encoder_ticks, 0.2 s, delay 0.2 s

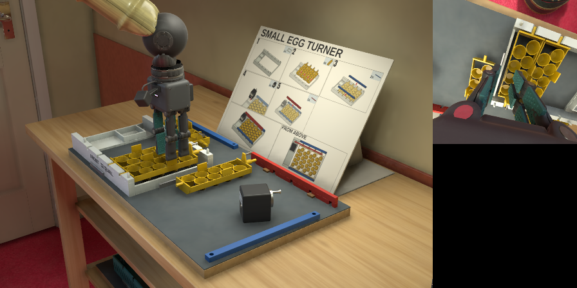R joints 138 -8 -39 103 39 -52 -35, 692 -483 98, 0 0 -100, 32 95 0, 28. Torso joints 570. Camera -108 -1208 573, 73 56 -40, 60 -80 -2
3614,1961,1604,3219,2492,1455,1649,28,570

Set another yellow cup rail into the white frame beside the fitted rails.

3579,2000,1586,3136,2476,1423,1669,30,569
